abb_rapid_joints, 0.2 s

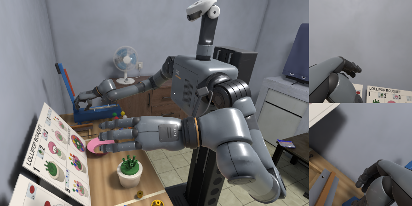R joints 2 55 -19 114 2 -57 51, 590 -378 909, 30 -24 -92, 94 -12 33, 27, tips 16 25 124, 25 69 125, 6 69 125, -13 40 67. L joints -12 37 46 126 -90 65 -155, 442 318 1175, 44 -73 -52, -89 -30 -33, 96, tips 17 13 122, 29 -106 123, 6 -107 125, -18 -107 121. Torso joints 653. Base. Camera 505 667 1415, -31 -85 -42, -95 32 5
T_ROB_R: MoveAbsJ [1.6,54.7,-18.6,114.0,2.3,-56.8,50.5], vmax, fine, tool0;
T_ROB_R: g_MoveTo 27.5;
T_ROB_R: Set_thumb [16.3,24.7,123.8];
T_ROB_R: Set_index [25.5,68.5,124.8];
T_ROB_R: Set_middle [5.6,68.8,124.9];
T_ROB_R: Set_ring [-13.1,40.3,67.0];
T_ROB_L: MoveAbsJ [-12.0,37.0,45.6,126.0,-90.5,64.9,-154.6], vmax, fine, tool0;
T_ROB_L: g_MoveTo 96.0;
T_ROB_L: Set_thumb [16.8,12.6,122.0];
T_ROB_L: Set_index [29.1,-106.0,123.5];
T_ROB_L: Set_middle [5.6,-106.9,124.6];
T_ROB_L: Set_ring [-18.0,-107.0,121.0];
Set_torso [652.6];
Set_base [0.0,0.0,0.0];

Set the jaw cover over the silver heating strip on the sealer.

T_ROB_R: MoveAbsJ [6.8,45.1,-20.0,109.6,-5.0,-68.3,60.1], vmax, fine, tool0;
T_ROB_R: g_MoveTo 27.1;
T_ROB_R: Set_thumb [16.4,24.4,123.9];
T_ROB_R: Set_index [25.4,68.6,124.7];
T_ROB_R: Set_middle [5.6,68.9,124.9];
T_ROB_R: Set_ring [-13.1,40.3,67.1];
T_ROB_L: MoveAbsJ [-12.0,36.9,45.6,125.9,-90.5,64.9,-154.7], vmax, fine, tool0;
